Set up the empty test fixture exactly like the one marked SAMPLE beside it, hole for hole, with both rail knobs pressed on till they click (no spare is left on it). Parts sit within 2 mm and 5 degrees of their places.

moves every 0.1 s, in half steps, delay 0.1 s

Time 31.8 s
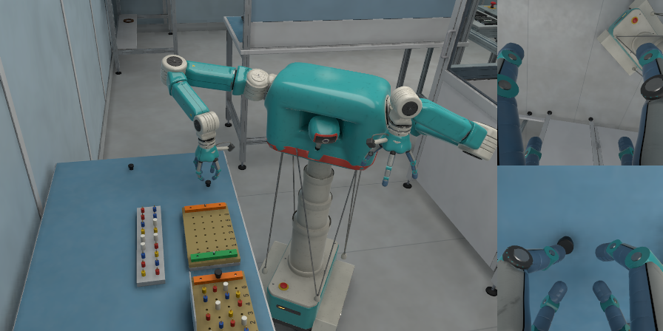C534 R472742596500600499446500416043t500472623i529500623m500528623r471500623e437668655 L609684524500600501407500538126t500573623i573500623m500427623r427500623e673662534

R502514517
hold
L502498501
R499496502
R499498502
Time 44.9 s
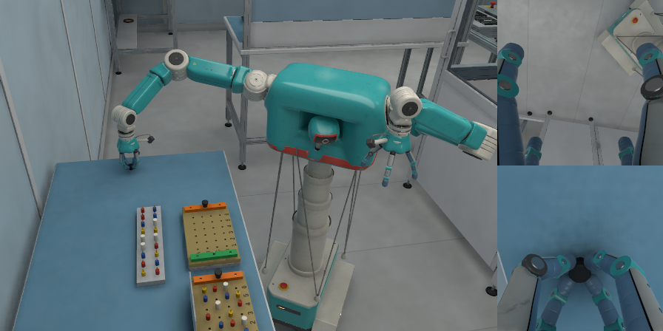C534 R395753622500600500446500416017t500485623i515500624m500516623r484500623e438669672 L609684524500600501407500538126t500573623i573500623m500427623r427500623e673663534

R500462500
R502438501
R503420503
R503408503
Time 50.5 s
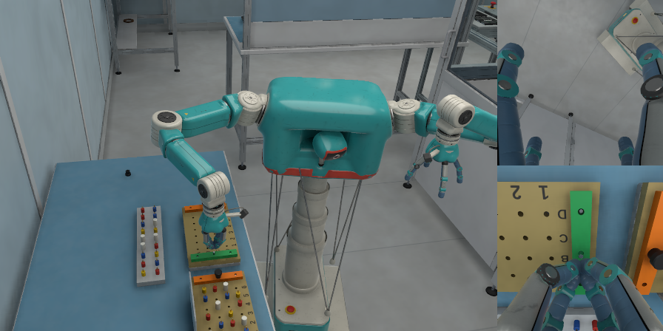C534 R484738500500600500444500417000t500494624i506500625m500507624r493500624e443676560 L638684515500600501400500504126t500573623i573500623m500427623r427500623e696663545

R500496503500500500500
R500496503
R499494502 Lt500496500i496500500m500504500r504500500
R500488500t500503497i494500495m500496496r505500496 Lt500488500i488500500m500512500r512500500
R502480501t500490499i509500498m500509499r491500499 Lt500488500i488500500m500512500r512500500
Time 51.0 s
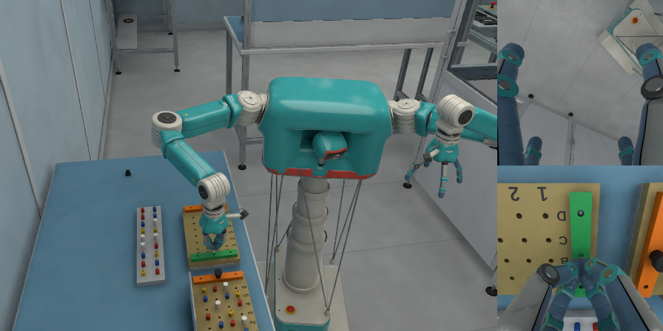C534 R484738500500600500444500417000t500494624i506500625m500507624r493500624e443676560 L638684515500600501400500504126t500572623i572500623m500428623r428500623e696663545

R500472503t500483499i518500498m500517499r482500499 Lt500490500i489500500m500511500r511500500
R500464503t500484499i518500500m500517500r482500500 Lt500494500i489500500m500511500r511500500
R499456502t500489500 Lt500495500i489500500m500511500r511500500
R500448500 Lt500495500i489500500m500511500r511500500
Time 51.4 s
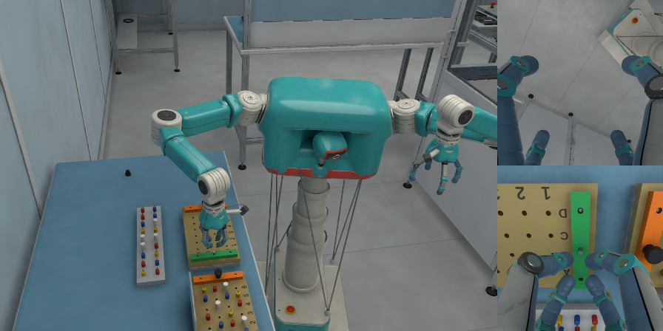C534 R484734500500600499444500417021t500482623i516500622m500517622r483500623e443674560 L638684515500600501400500504104t500559623i558500623m500442623r442500624e696663545

R500444500e503474500 Lt500494500i489500500m500511500r511500500
R500446503e502470504 Lt500493500i489500500m500511500r511500500
R500452503e502476504 Lt500492500i488500500m500512500r512500500
R500462503 Lt500491500i488500500m500512500r512500500
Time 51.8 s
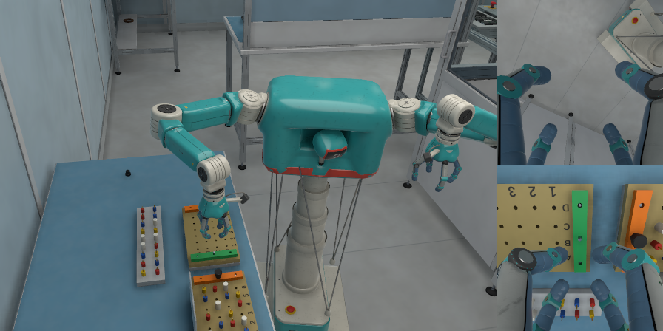C534 R484723500500600499444499417037t500475623i525500623m500525623r474500623e444668561 L638684515500600501400500504081t500551624i543500624m500457624r457500624e696662545

R500466500 Lt500491500i488500500m500512500r512500500
R499476502 Lt500489500i487500500m500513500r513500500
R500484500 Lt500488500i494500500m500506500r506500500
Lt500487499i494500499m500506499r506500499
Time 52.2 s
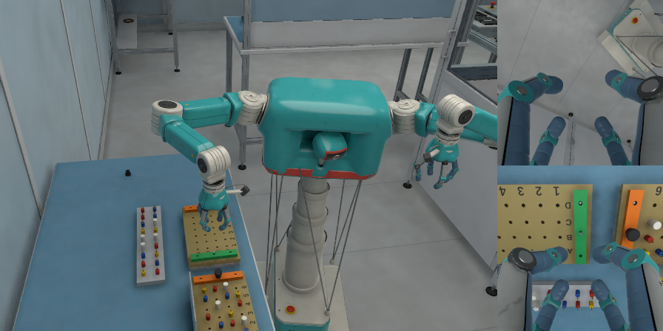C534 R484716500500600499444500417038t500475623i525500623m500526623r474500623e444666561 L638684515500600501400500504055t500539624i529500624m500471624r471500624e695663545

Lt500490499i498500499m500502499r502500499
Lt500493497i485500495m500515495r515500495
Lt500498500i498500500m500502500r502500500
Lt500494498i493500497m500507497r507500497
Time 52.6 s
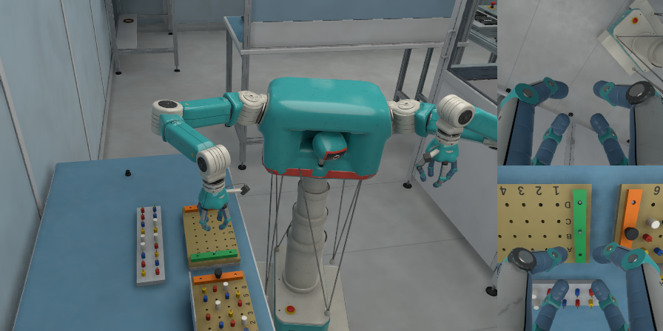C534 R484716500500600500444500417038t500475623i525500623m500526623r474500623e444666561 L638684515500600501400500504034t500526622i522500622m500478622r478500622e695663545

L500496503t500484494i482500490m500518490r518500490
R500496503 L500494503t500501501i501500501m500499501r499500501
Lt500496499i493500498m500507498r507500498
L500494503t500507504i513500506m500487506r487500506
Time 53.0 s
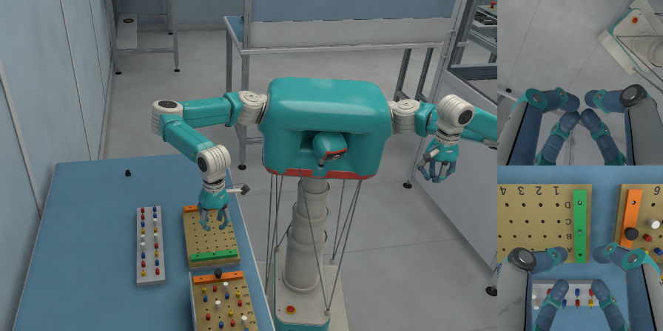C534 R484716500500600500445500417038t500475623i525500623m500526623r474500623e444666561 L639684515500600501400500504012t500516619i510500617m500490617r490500617e695663545

hold
L500496503
B500500498
B499500492
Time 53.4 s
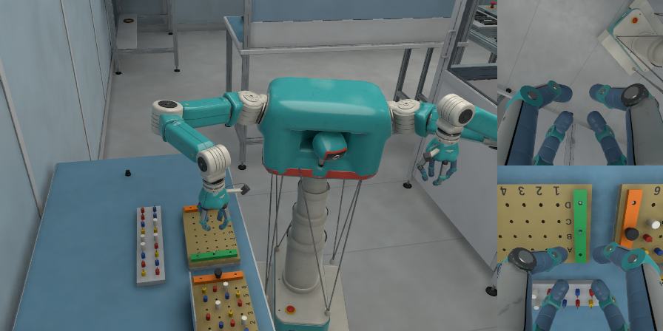C534 R484716500500600500445500417038t500475623i525500623m500526623r474500623e444666561 L639684515500600501400500504028t500522623i520500622m500480622r480500622e695663545

B498500482
B496500470
R498496506 L497496503 B495499460
B494498452
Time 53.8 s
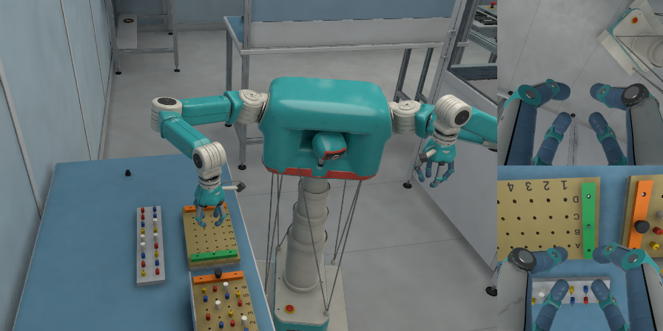C534 R479716505500600500441500419038t500475623i525500623m500526623r474500623e443666568 L635684513500600501400500509031t500523623i522500623m500478623r478500623e693663540

B494496444
B493495436
R499498502500502500500 L499498502 B492493429
B491491422
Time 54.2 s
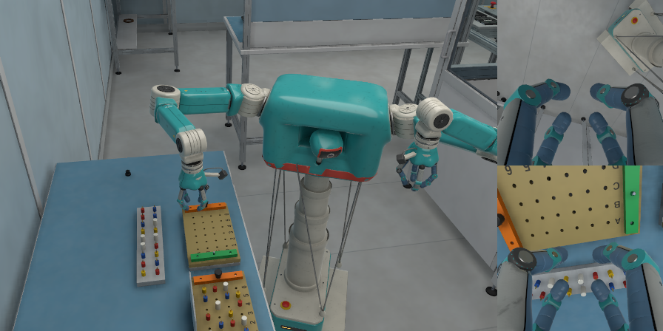C534 R467716520500600499431500428038t500475623i525500623m500526623r474500623e439666591 L622684508500600501402500522031t500523623i522500623m500478623r478500623e682663526

R499496502 B490489415
R499496502 L499496502 B491487408
L499496502 B492485401
B492483402
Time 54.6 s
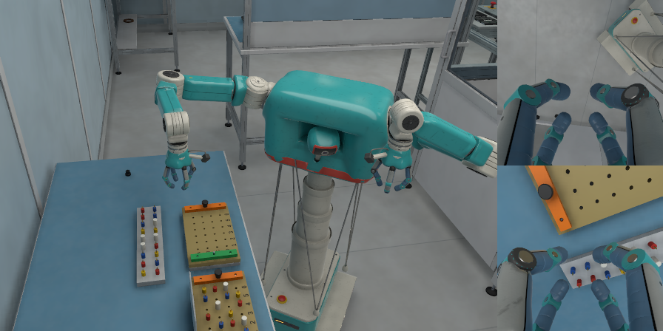C534 R452716551500600500416500445038t500475623i525500623m500526623r474500623e439666622 L600684505500600501409500542031t500523623i522500623m500478623r478500623e664663510

R500498500 B492481406
B493478408
B494476415
B493473422
